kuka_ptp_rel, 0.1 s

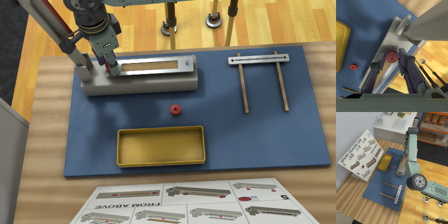R joints -2 104 78 83 78 103 -17, 647 -366 906, 1 0 -100, -92 -39 0, 34. Torso joints 555. Camera 1113 -260 1580, -42 2 -91, 16 98 -6

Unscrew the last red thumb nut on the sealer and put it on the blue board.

; hold
